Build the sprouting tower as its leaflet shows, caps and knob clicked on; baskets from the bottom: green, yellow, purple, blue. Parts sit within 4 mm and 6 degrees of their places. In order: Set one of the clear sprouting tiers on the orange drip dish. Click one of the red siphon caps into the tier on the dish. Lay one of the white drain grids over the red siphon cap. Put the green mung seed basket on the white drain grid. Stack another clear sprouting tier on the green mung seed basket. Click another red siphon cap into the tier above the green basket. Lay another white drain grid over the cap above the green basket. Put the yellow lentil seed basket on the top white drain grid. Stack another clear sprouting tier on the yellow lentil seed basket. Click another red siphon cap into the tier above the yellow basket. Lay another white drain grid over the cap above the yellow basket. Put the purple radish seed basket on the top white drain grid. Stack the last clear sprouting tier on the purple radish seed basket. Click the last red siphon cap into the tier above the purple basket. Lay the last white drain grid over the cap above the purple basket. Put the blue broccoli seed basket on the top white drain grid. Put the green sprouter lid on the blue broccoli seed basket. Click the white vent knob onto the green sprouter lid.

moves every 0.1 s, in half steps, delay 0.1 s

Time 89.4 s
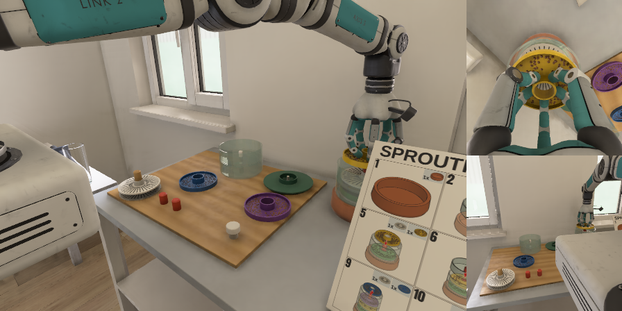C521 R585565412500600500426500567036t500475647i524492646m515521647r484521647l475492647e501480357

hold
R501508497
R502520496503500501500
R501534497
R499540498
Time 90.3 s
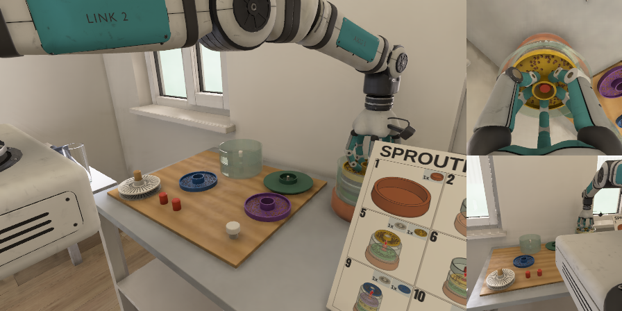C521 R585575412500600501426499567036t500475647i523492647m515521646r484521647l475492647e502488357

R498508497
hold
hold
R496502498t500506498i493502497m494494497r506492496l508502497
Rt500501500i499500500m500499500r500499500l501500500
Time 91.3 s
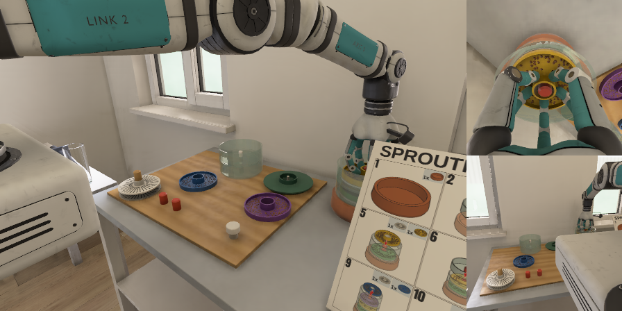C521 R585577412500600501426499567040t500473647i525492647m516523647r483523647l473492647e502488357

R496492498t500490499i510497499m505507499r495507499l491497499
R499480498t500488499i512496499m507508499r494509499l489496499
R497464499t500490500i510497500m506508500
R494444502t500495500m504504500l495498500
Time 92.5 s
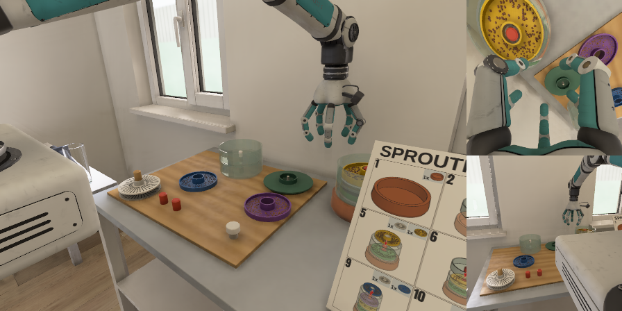C521 R563558431500600501426500567093t500445646i552483647m532544646r468544646l448483646e491466364

R415502567t500489500i511496500m507510500r493510500l489496500
R414506566t500489500i512496500m507510500r493510500l489496500
R417506566500500500500t500489500i512496500m507510500r493510500l488496500
R417508566t500489500i512496500m507509500r493510500l488497500
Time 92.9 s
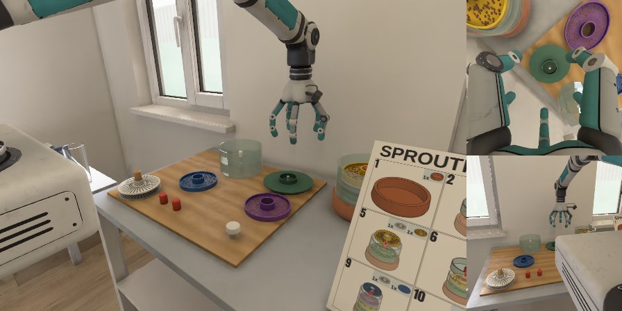C521 R545559446500600501426500567122t500431647i565479647m540556647r460556647l435479647e483463371

R417510566t500489500i511497500m507509500r493509500l489497500
R417514564t500489500i511497500m507509500r493509500l489497500
R419514565t500491501i511497500m507509500r493509500l489496500
R419516565500500500500t500492500m505507500r495507500l492497500
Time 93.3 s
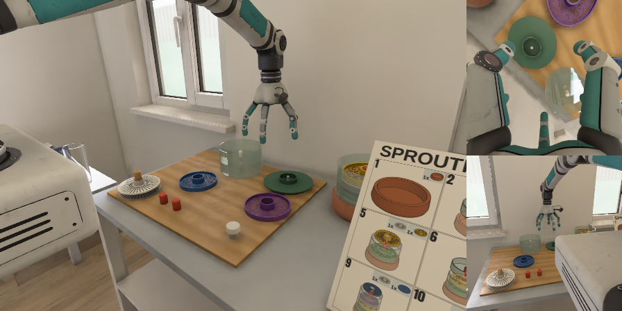C521 R527562461500600500426500567151t500417647i580474647m549567647r451568647l421474647e475466378

R417520564t500495500
R422524560
R431524555
R451524538
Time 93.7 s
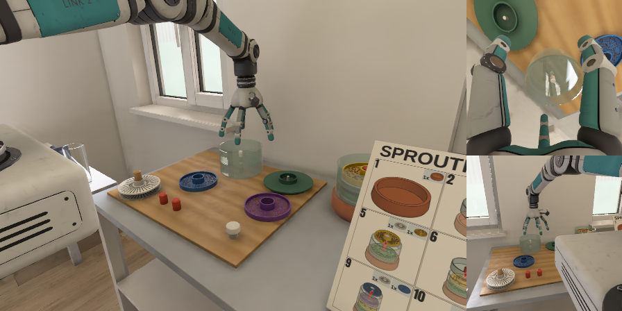C521 R510567475501600500426501567158t500410647i585473647m553573647r447573647l414472647e467474386

R473520521
R489510505
hold
hold
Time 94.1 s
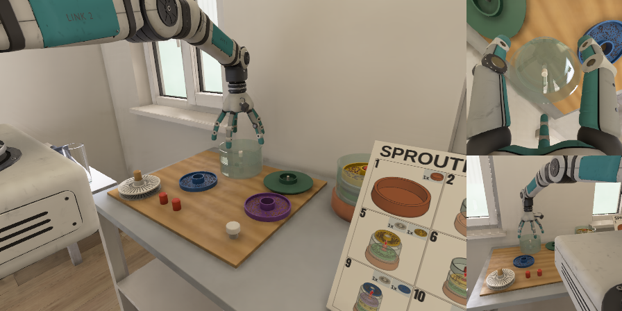C521 R504571479500600500426501567158t500410647i585473647m553573647r447573647l414472647e464482389

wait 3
R502496496
hold
R501498494
hold
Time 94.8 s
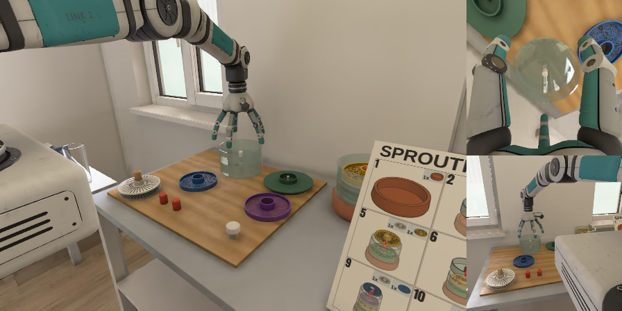C521 R505571479500600500426500567158t500410647i585473647m553573647r447573647l414472647e464481389

hold
hold
R499508498
R497520499
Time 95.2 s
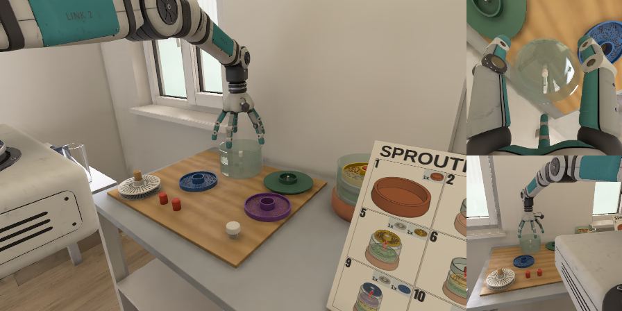C521 R505571479500600500426500567158t500410647i585473647m553573647r447573647l414472647e464481389

R496536498
R498546497t500502500i499500500m499499500r501498500l502501500
R499540496t500505500i495501500m497496500r503496500l505502500
R499526496t500508500i492502500m495493500r505493500l508503500
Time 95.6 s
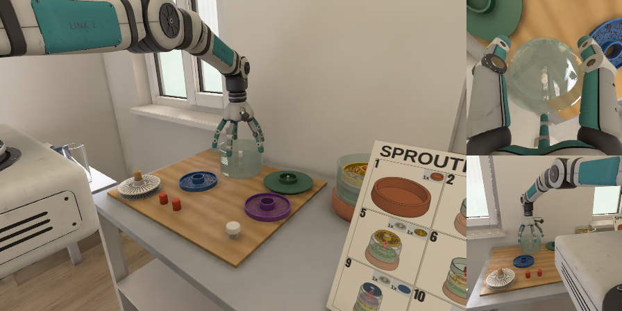C521 R504580480500600500426500567158t500411647i585473647m553572647r448572647l416473647e464486390

R501508497t500510500i491503500m494492500r506492500l509503500
Ri496501500m497497500r503497500l504501500
Rt500506503i488504504m492490504r508489504l513504504
Rt500516505i472509505m483476505r517476505l528509505
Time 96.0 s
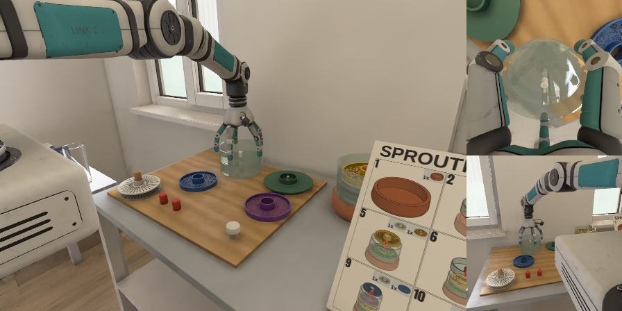C521 R504582480500600500426500567150t500418646i579474646m549567646r451568646l421475646e464489390

R499494496t500525504i460513503m475466503r524466503l540513503
R499484496i461513502l539513502
R503464493i462513502m477468502
R519438482
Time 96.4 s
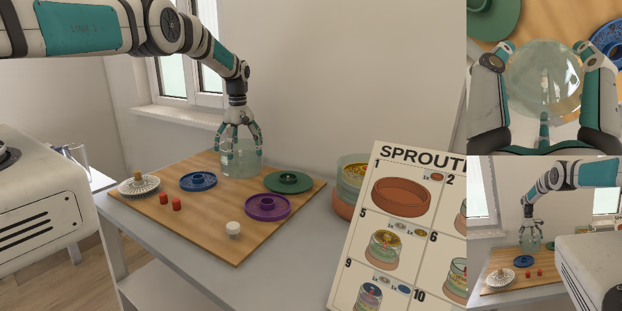C521 R504580480500600500426500567147t500419648i577475648m548566648r452566648l422475648e464488390

R537420465
R557424449
R571438437
R581454430
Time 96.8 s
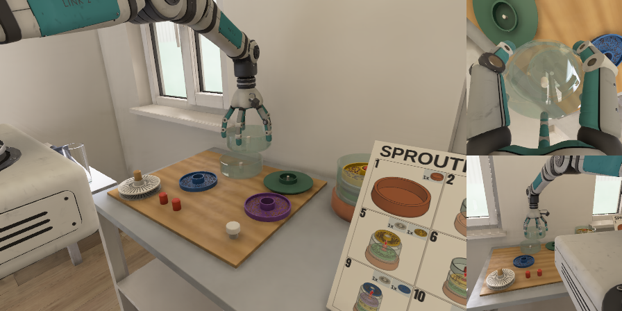C521 R514566472500600500426500567147t500419648i577475648m548566648r452566648l423475648e467474386

R584462428
R585470425
R585474425
R586478424
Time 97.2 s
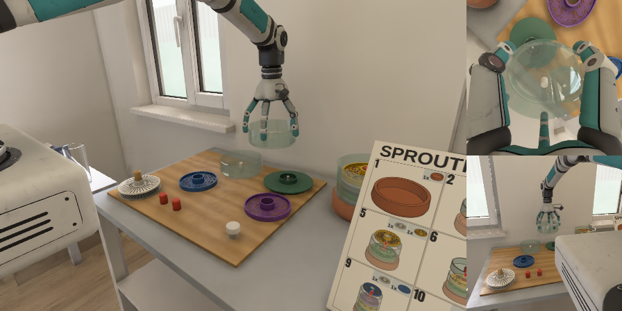C521 R532558457500600500426500567147t500419648i577475648m548566648r452566648l423475648e475464378

R586482424
R586484424
R586486424
R589490425
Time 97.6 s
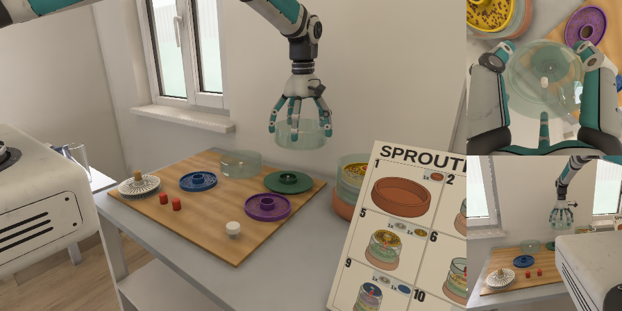C521 R550555441500600500426500567147t500419648i577475648m548566648r452566648l423475648e483462370

R589494425
R588496423
R586498424
R584504428
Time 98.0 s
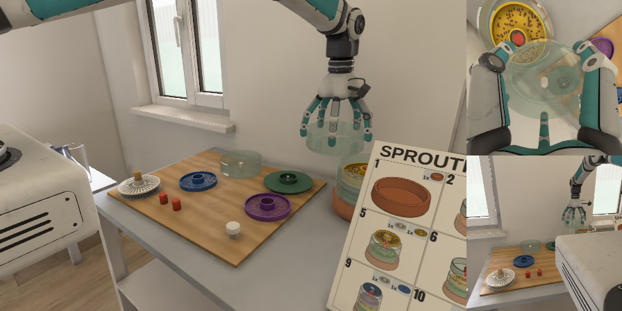C521 R570554425500600500426500567147t500419648i577475648m548566648r452566648l423475648e492465363

R576510434
R556514450
R533514470
R513508487
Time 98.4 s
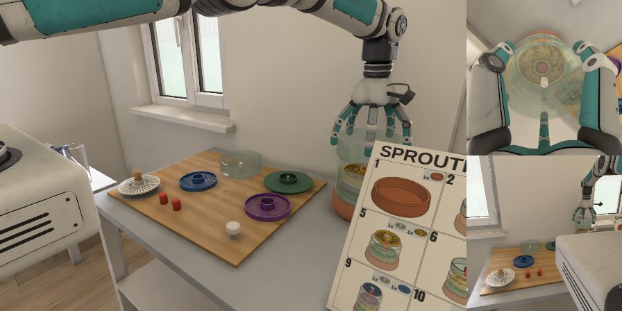C521 R584557413500600500426500567147t500419648i577475648m548566648r452566648l423475648e500475357

hold
hold
hold
hold
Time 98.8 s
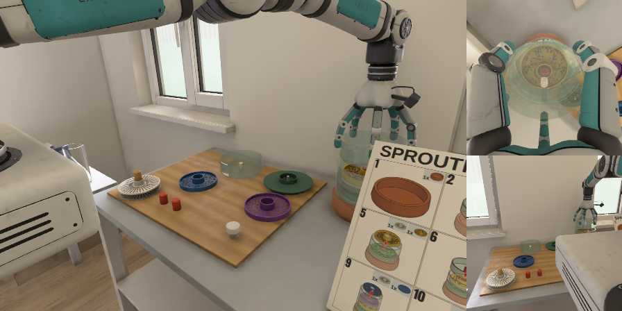C521 R585558412500600500426500567147t500419648i577475648m548566648r452566648l423475648e501477357

hold
R494498499
hold
hold
hold
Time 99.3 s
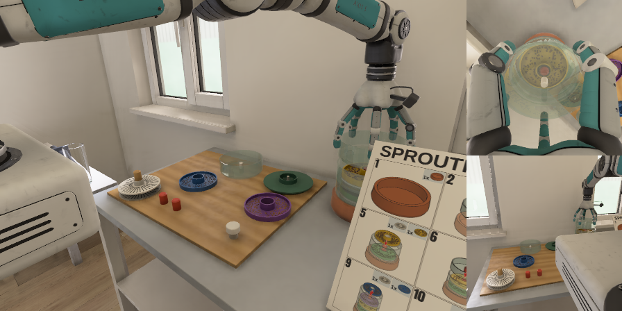C521 R585558412500600500426500567147t500419648i577475648m548566648r452566648l423475648e501477357

R499506498
R498514497
R498518497
R498518497i463513502m477467502r523466502l538512502
R499516498
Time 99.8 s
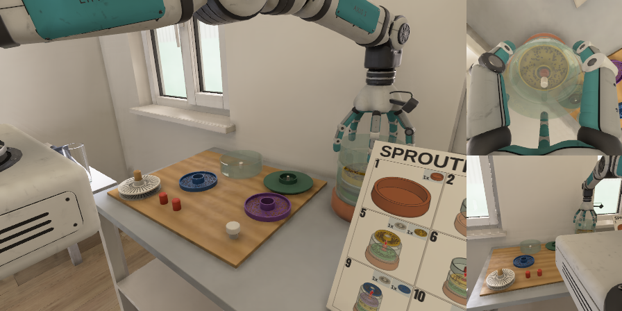C521 R585561412500600500426500567147t500419648i577475648m548566648r452566648l423475648e501478357

R499512498
hold
R498500497
hold
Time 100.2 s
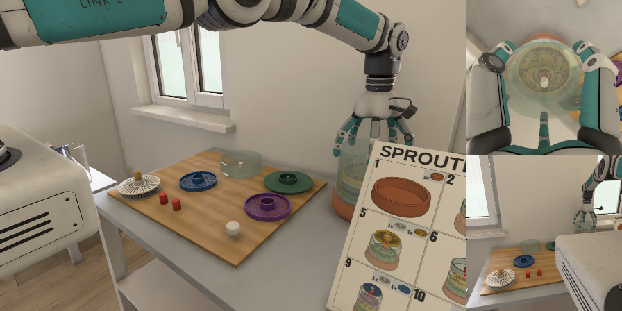C521 R585564412500600500426500567147t500418648i577475648m548566648r452566648l423475648e501480357

hold
Rt500512502i481507503m488483503r512483503l519506503
Rt500499500i500500501m500500501r500500501l500500501
Ri501500500m500501500r500501500l499500500
hold
Rt500500501i500500501m500500501r500500501l501500500
Rm500500501r500500501l500500501
Rt500495500i503499501m502502501r498502501l497499501
Rt500494499i504499499m503503499r498503499l495498500
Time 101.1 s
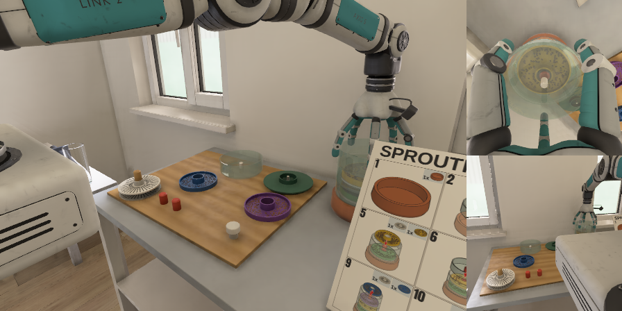C521 R585564412500600500426500567154t500416648i580474648m550569648r450569648l419474647e501480357

Ri504499499m503503499r498503499
R497494499l498499499
R497486499i502499499
R499476498
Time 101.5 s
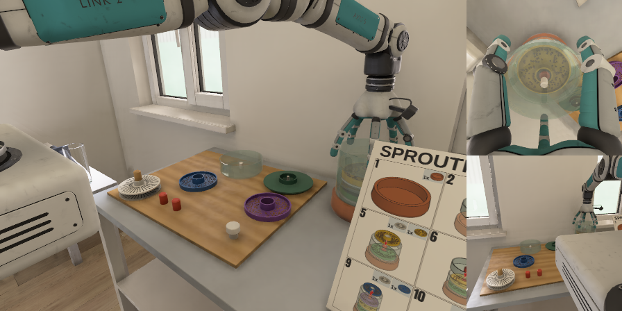C521 R585564412500600500426500567158t500410647i584473647m553572647r447572647l415472647e501480357

R498468497
R493454497
R484436498
R466436499t500504500i497501500m498498500r502498500l503501500
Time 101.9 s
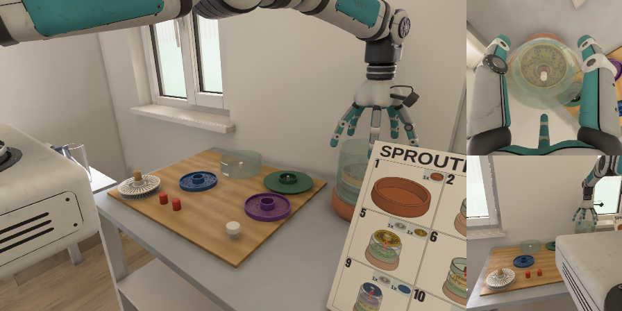C521 R584556412500600500426500567158t500410647i585472647m553572647r447572647l415472647e500476357

R441456502t500507500i494502500m496495500r504495500l506502500
R425474503t500510500i491503500m494493500r506492500l509503500
R410488503t500510499i490503499m494492499r506491499l510503499
R397498505t500509499i490503499m494492499r506491499l510503499
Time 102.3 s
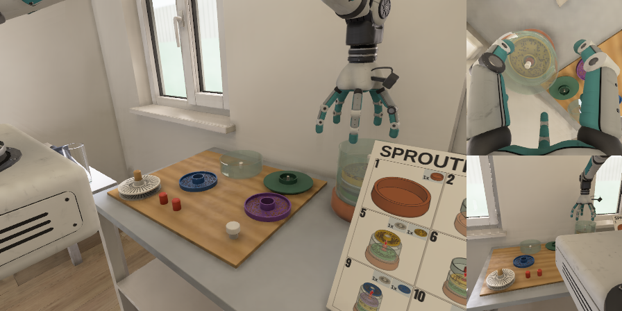C521 R571548413501600500426500567147t500418647i577475647m548566647r452566647l422475647e493458356

R387508504t500507500i490503500m494492500r506492500l510503500
R387512505t500505500i490503500m494492500r506492500l510503500
R390518505t500505500i490504500m494491500r507491500l511503500
R391522504t500507500i489504500m494491500r507490500l511504500
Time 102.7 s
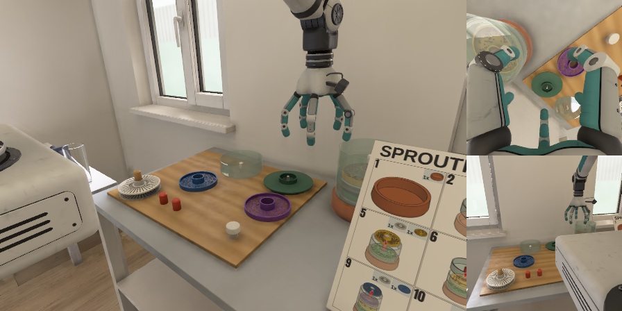C521 R548550415501600500426501567124t500428647i565479647m540556647r460555647l435479647e481441355

R391524504t500508500i489504500m494491500r507490500l511504500
R391526504t500508500i489504500m493491500r507491500l511504500
R391528504t500508500i489504500m493491500r507491500l511504500
R394530504t500509500i489504500m493490500r507491500l512504500
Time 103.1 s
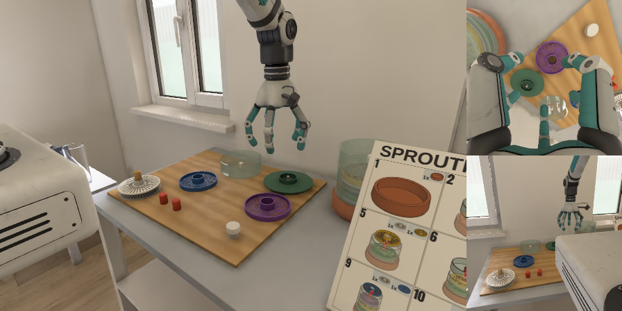C521 R524556416501600500426501567100t500437647i552483647m533545647r468544646l448483646e470433355

R394532504t500509500i488503500m493490500r507490500l511503500
R394534504t500509500i488503500m493490500r507490500l511503500
R396536503t500510500i488504500m493490500r507490500l511503500
R396536503t500510500i489504500m493490500r507490500l511504500
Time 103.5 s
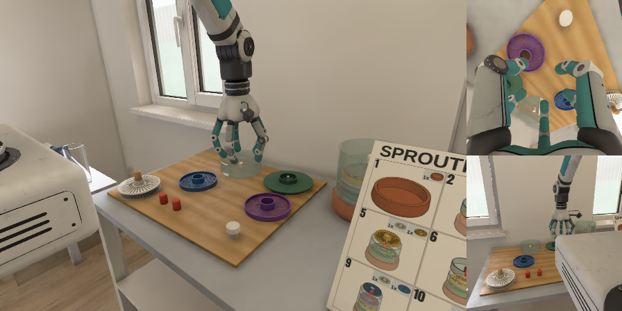C521 R501563418501600500426501567074t500448647i539487647m525534647r476533647l461487647e462429357

R396538503t500511500i495502500m494491500r503496500l510503500
R397540502t500511500i495502500m497495500r503496500l505502500
R400544503t500511500i496501500m497497500r502497500l504501500
R400546503t500511500
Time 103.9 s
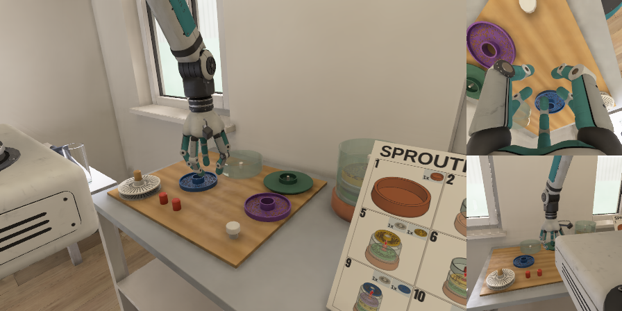C521 R479572419501600500426501567052t500461647i531490647m519525647r481526647l470490647e454429361

R405550502t500505498i492503497m494493497r505493497l508503497
R415552503t500501500i499500500m500499500r500499500l501500500
R438544501t500502500l499500500
R466534499t500507498i493502497m496494497r505494497l507502497
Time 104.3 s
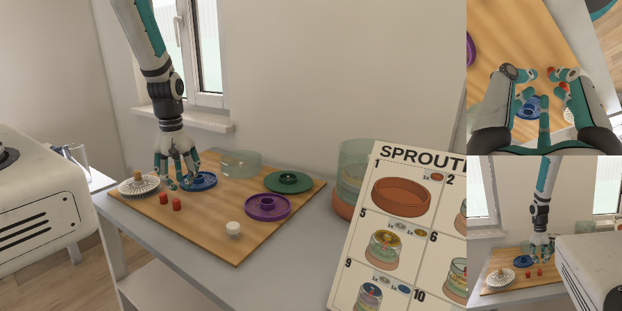C521 R460584420501600500426501567041t500468646i526492646m516522646r484522646l475492646e446433369

R486518497t500500501i502500500m501502500r499501500l498499500
R496506498t500500501r499502501l498499501
hold
hold
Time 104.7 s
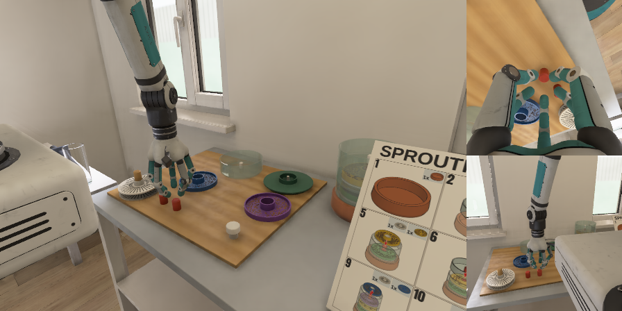C521 R457587420500600500426500567041t500470647i527492646m516523646r484523646l474491646e444436372

Ri501499501
Rl499500500
hold
R503498498
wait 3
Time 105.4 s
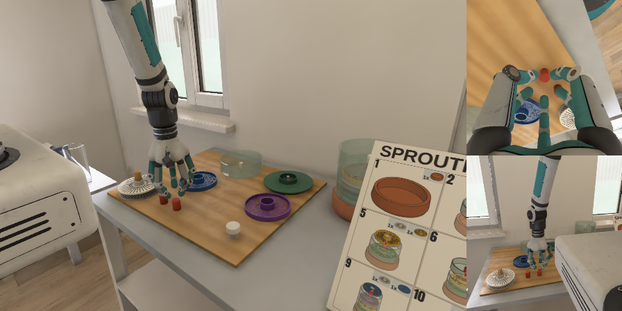C521 R457587420500600500426500567043t500471647i528491647m517524646r483524647l472491646e445436372

R501508497t500504500i497501500m499498500r502497500l502501500
R498520497t500502499i498501499m500499500r501498499l501500500
R498536497t500505498i493502497m497495498r504494497l506502498
R499546498t500502500i498501500m500499500r501499500l501500500
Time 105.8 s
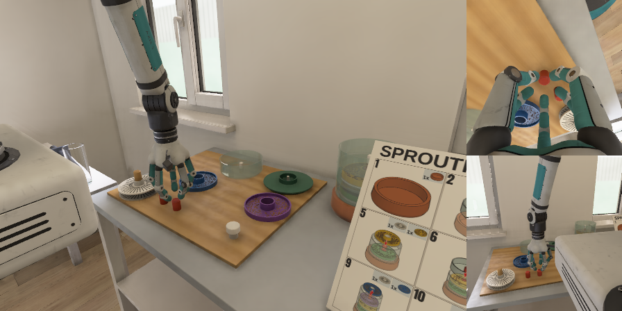C521 R457590420500600500426500567039t500473646i526491646m517523646r484522646l473491646e445437373

R501540497t500505501i496501501m498497501r502497501l503501501
R501524497t500507501i495502501m497496501r503496501l505502501
R501510497t500510500i491503500m494493500r506492500l509503500
Rt500511500i489503500m493491500r507491500l511504500
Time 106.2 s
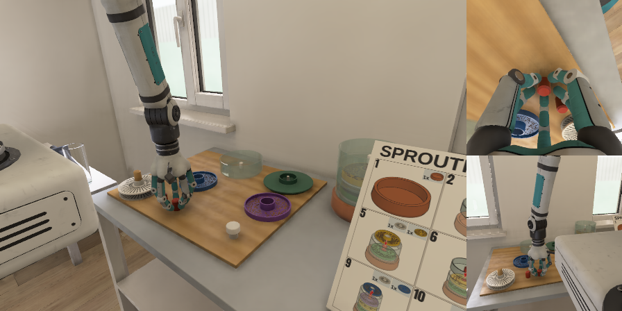C521 R457598420500600500426500567028t500480647i521493647m514519647r487518647l477493647e446443378

Rt500506500i490503500m493490500r506492500l511504500
Rt500503498i498501498m499498498r502497497l502501498
R501498497t500506494i495502494m496495494r505493493l506502494
R501486497t500506495m496496494
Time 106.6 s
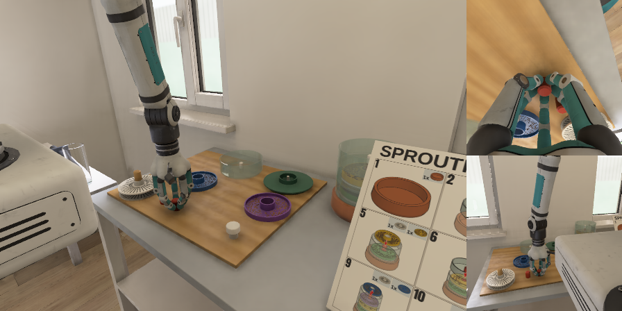C521 R457598420500600500426500567021t500483648i516495648m512515648r489515648l483495648e446443378

R503466498t500504497i497501497m497498497r503495496l503500497
R519442496i498501499r502496498l502500499
R540424495m498498499r502495498
R562420494
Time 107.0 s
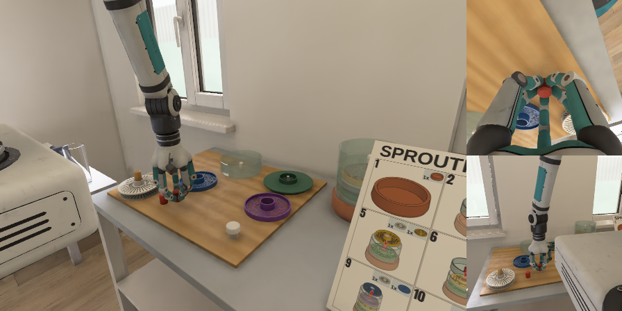C521 R460589420500600500426500567021t500484646i517495645m511515646r489515646l482494646e446439374

R578426493
R588436494i496501499m497497498r504494497l504501498
R594442492t500505498i496501498m497496497r505493496l505501497
R596448492m496496497
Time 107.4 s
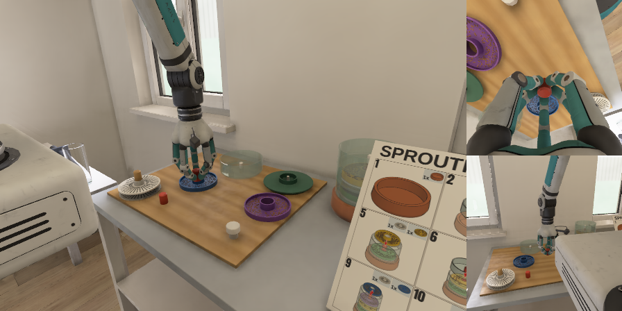C521 R477575419500600500426500567021t500484646i516495646m511516646r489515646l482494646e451430364

R598454491
R601458492
R604460492m497496498
R604464492
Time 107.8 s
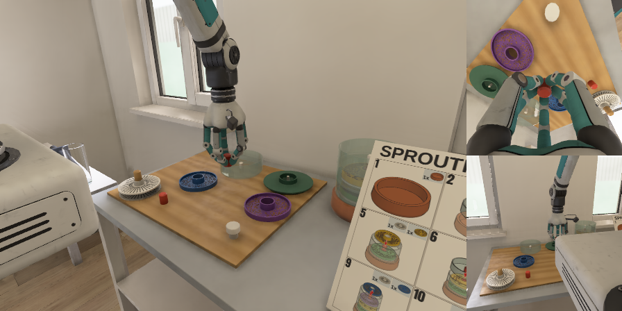C521 R498565418500600500426500567020t500484646i516495645m511515645r489515646l483494645e459429358

R604466492
R603468491
R604470489t500504498i498501499m498498499r503495497l502501499
R605472491
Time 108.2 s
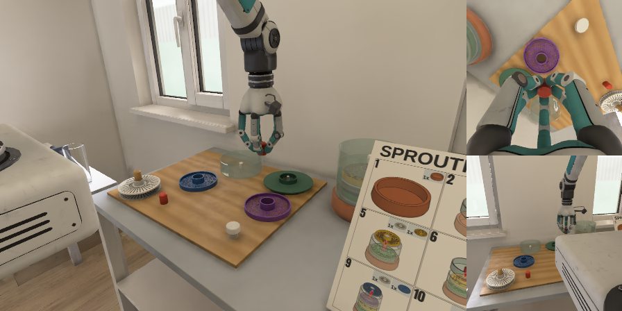C521 R520558416500600500426500567020t500484646i516495645m511515646r489515646l483494645e467432356

R605474491
R605478491
R607480490
R608480492
